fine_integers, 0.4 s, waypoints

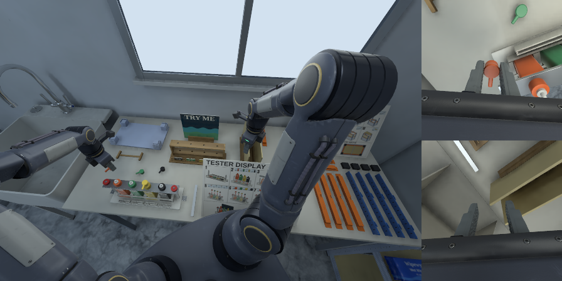R 348 -361 212, 0 0 -100, 50 -87 0, 42. L 563 233 136, 0 0 -100, -85 -53 0, 23. Base. Head -25 52. Camera 41 -32 798, 56 -26 -79, -42 -91 0
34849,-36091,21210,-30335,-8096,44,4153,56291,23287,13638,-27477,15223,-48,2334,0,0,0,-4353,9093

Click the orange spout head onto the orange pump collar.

34834,-36121,21222,-30339,-8099,31,4153,48999,21808,18604,-29973,9527,39,1534,0,-7,2,-4332,9086
